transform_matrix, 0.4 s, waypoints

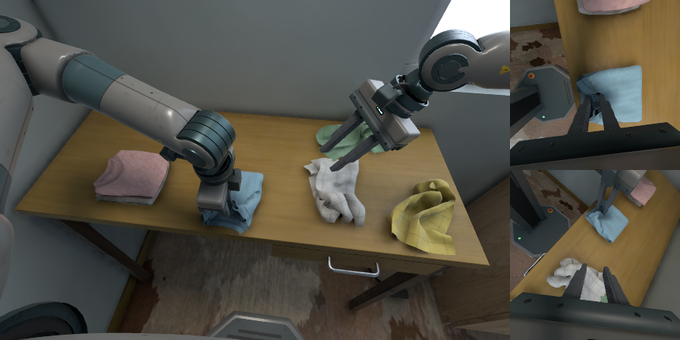R 507 -119 986, 0 43 -90, 87 45 21, 39. L 411 115 881, 10 0 -99, 99 0 10, 22. Base. Head 7 53. Camera 129 8 1415, 60 7 -80, 12 -99 0
right matrix: -0.501 0.865 -0.003 0.507 0.782 0.454 0.426 -0.119 0.370 0.211 -0.905 0.986; gripper: 0.039
left matrix: 0.000 0.995 0.101 0.411 1.000 0.000 0.004 0.115 0.004 0.101 -0.995 0.881; gripper: 0.022
base: 0.000 0.000 0.000
head: 0.122 0.920

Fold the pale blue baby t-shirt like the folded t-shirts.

right matrix: -0.502 0.865 -0.004 0.507 0.782 0.456 0.425 -0.119 0.370 0.210 -0.905 0.986
left matrix: 0.000 0.997 0.073 0.404 1.000 0.000 0.001 0.115 0.001 0.073 -0.997 0.904; gripper: 0.030
head: 0.120 0.919
